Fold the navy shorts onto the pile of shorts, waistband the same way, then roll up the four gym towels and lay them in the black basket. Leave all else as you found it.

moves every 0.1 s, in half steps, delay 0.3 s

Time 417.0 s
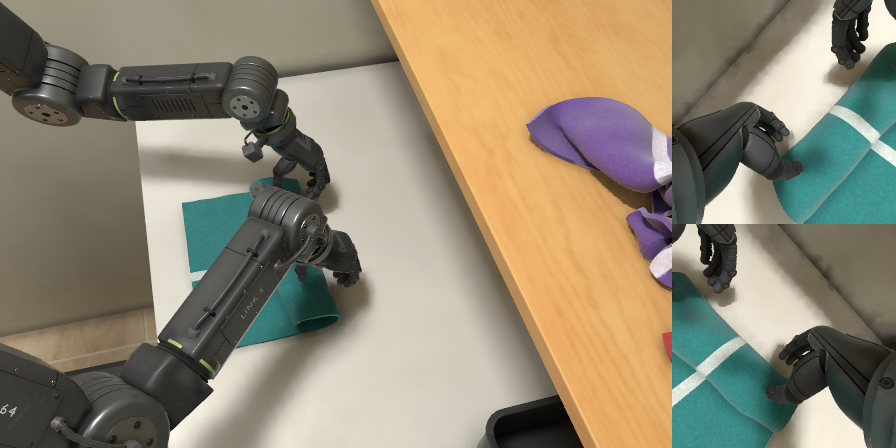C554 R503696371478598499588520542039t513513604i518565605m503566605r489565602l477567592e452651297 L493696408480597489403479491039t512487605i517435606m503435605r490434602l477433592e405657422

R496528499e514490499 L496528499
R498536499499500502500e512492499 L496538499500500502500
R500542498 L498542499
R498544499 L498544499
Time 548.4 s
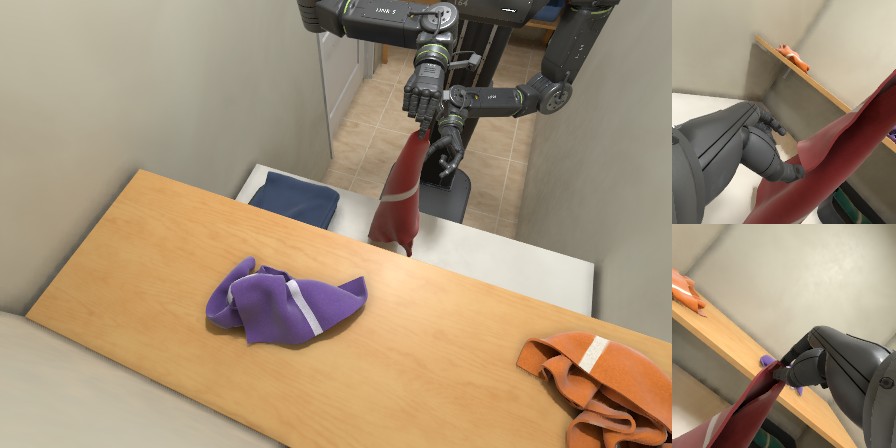C563 R534620360482576438478436427000t513537604i513549607m505538553r492536547l482535542e485609448 L552672378426521437435500576031t513491605i512431606m505464562r492466556l482467550e640677443

L461508481i499494501m500500501r500500501l500500501
L461508478
L464508475
L468508473
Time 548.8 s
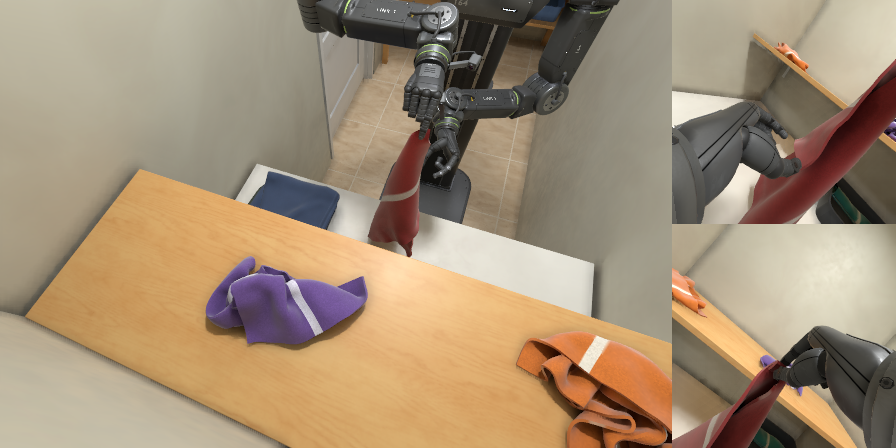C563 R534620360482576438479436427000t513537604i513549606m505538553r492536547l482535542e485609448 L548673377426521436435500576022t513484604i513436605m505463562r492467555l483467550e636677442

L471508473
L477508475
L481506479
L487504484
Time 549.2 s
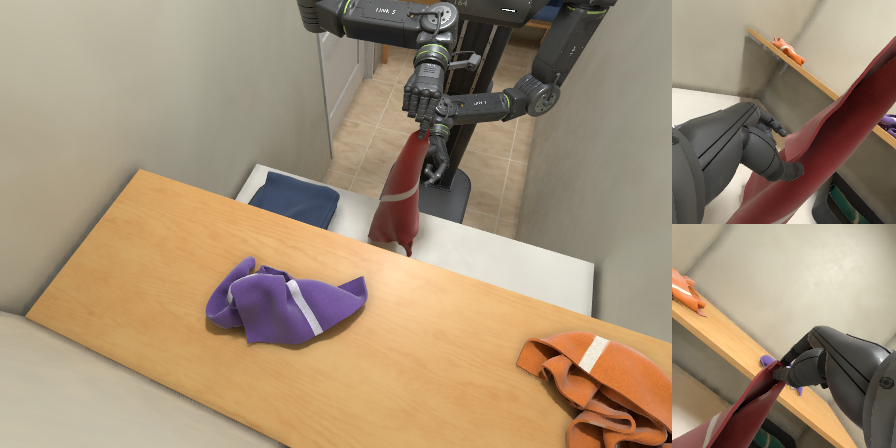C563 R534620360482576438478436427000t513537604i513549606m505538553r492536547l482535542e485609448 L542675372426521436435500576028t513489604i513433606m505463562r492466556l482467550e630675440

hold
hold
hold
hold
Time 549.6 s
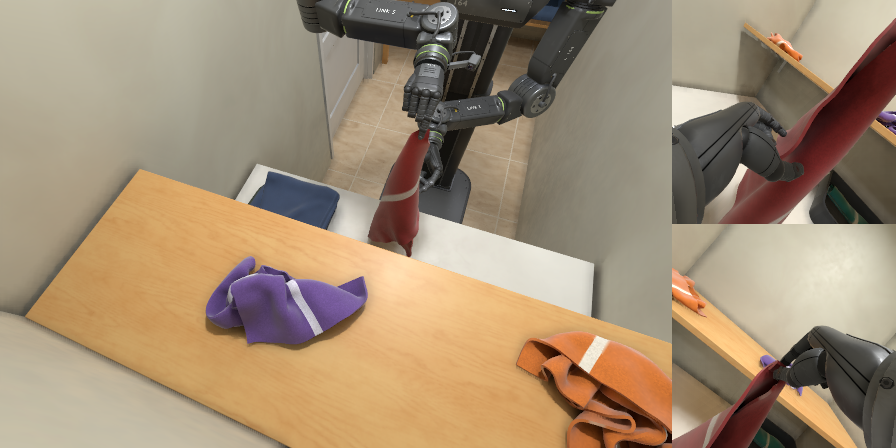C563 R534620360482576438478436427000t513537604i513549606m505538553r492536547l482535542e485609448 L538676368426521436435500576028t513489604i513433606m505463562r492466556l482467550e626674438

hold
hold
L504500501
hold
L504498501
Le502496491
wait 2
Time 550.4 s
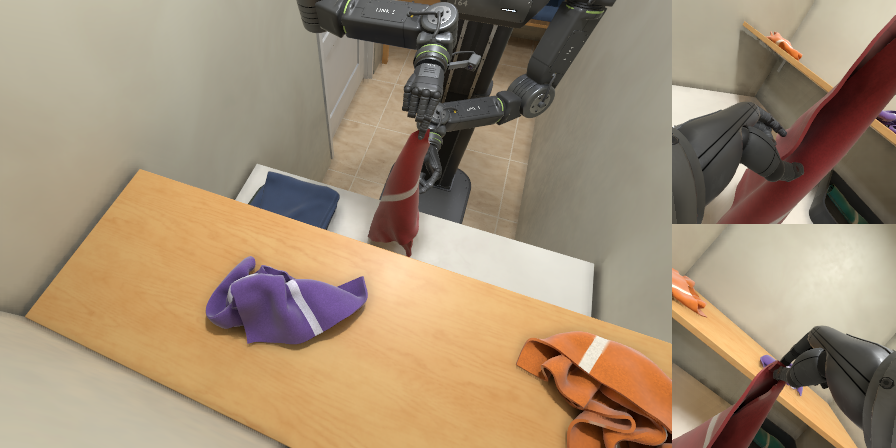C563 R534620360482576438478436427000t513537604i513549606m505538553r492536547l482535542e485609448 L538676368426521437435500576028t513489604i513433606m505463562r492466556l482467550e625674437

hold
Lt500494500i500505500
hold
Lt500494500i500506500
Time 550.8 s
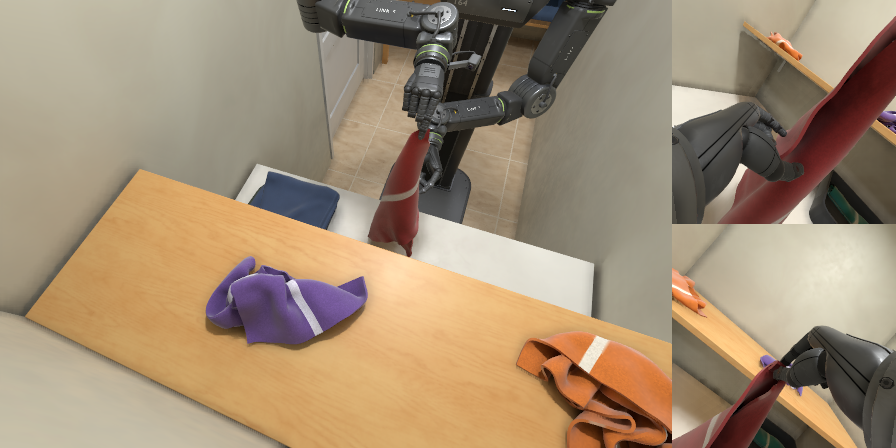C563 R534620360482576438478436427000t513537604i513549606m505538553r492536547l482535542e485609448 L538676368426521436435500576028t513489604i513433606m505463562r492466556l482467550e626673436

Lt500496500i500507500
Lt500496500i500507500
Lt500496500i500507500
Lt499496500i500507500
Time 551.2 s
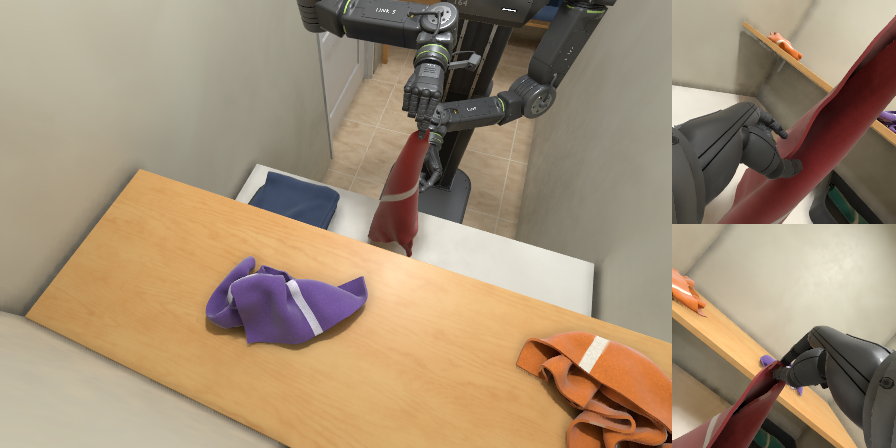C563 R534620360482576438478436427000t513537604i513549606m505538553r492536547l482535542e485609448 L538676368426521437435500576021t513484604i513437606m505463562r492466556l482467550e626673436

L504500501t500496500i501507500
Lt500496500i501507500
Lt500495500i501507500
Lt500495500i501507499
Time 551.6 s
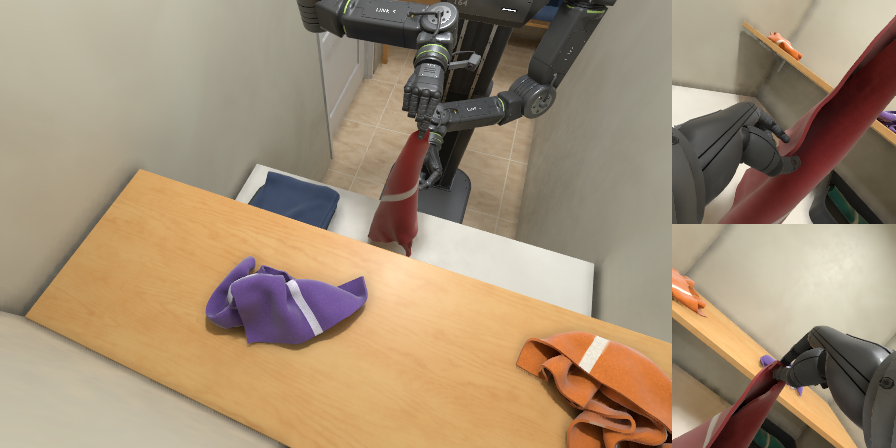C563 R534620360482576438478436427000t513537604i513549606m505538553r492536547l482535542e485609448 L538676368426521437435500576012t513479605i513446606m505463562r492466556l482467550e626673436

Lt500495500i501508498
Lt500495500i501507498
Lt500495500i500504499
Lt500494500
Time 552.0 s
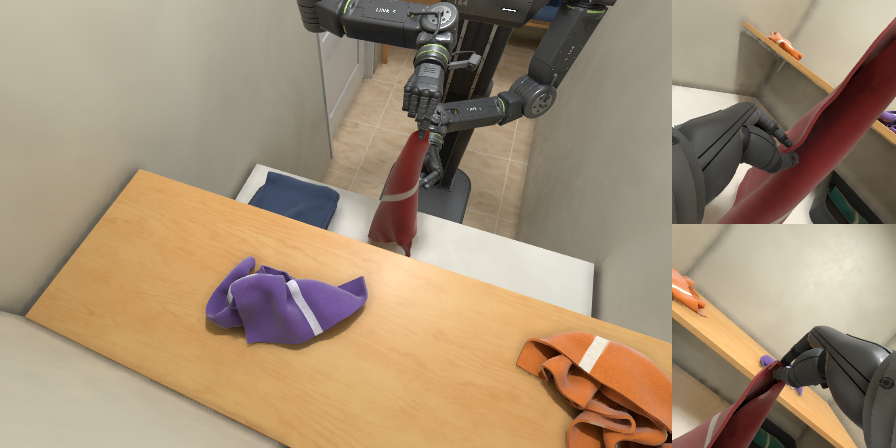C563 R534620360482576438478436427000t513537604i513549606m505538553r492536547l482535542e485609448 L538676368426521437435500576003t513474605i514454606m505463562r492466556l482467550e626674436

Lt500493499i501505498
Lt500491499
Lt501491498i501507498
L506496502t503476489i504523489m500500498r500500498l500500498
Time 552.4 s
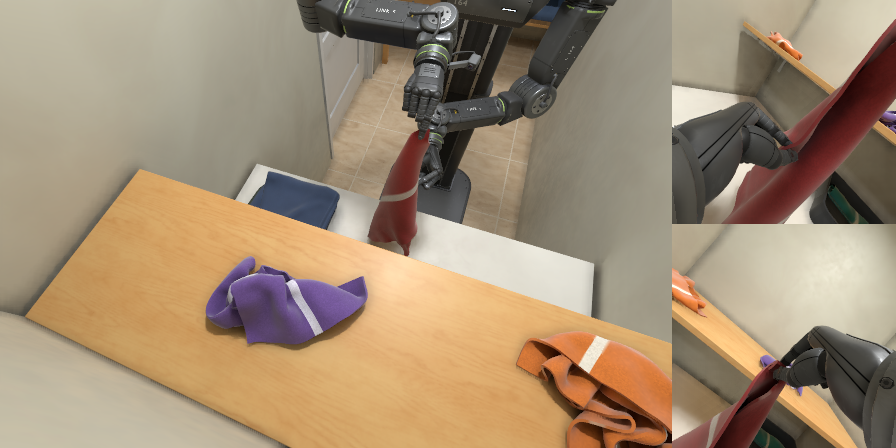C563 R534620360482576438478436427000t513537604i513549606m505538553r492536547l482535542e485609448 L538676368426521437435500576000t512471605i514456606m505463562r492466556l482467550e626674436

L514494502501502496500t505463478i508537476m500500497l501500498
L524490502504506493500t507457471i510541468r500500497
L538484501507510488500m500500497l501499498
L548480502510514485500r500500498
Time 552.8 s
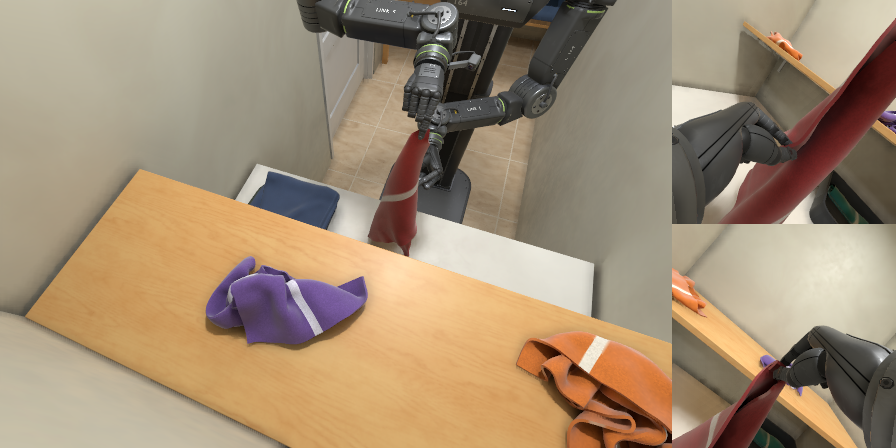C563 R534620360482576438478436427000t513537604i513549606m505538553r492536547l482535542e485609448 L538676368426521437435500576000t512469606i514456606m505463562r492466555l482467550e626674436

L555476499510516482500m500500497r500500498l500500498
L557474498510518482500r500500498l500500498
L554472495510518479500m500500497r499500498e564492468
L552470491510518479500r499500498l500500498e561486462
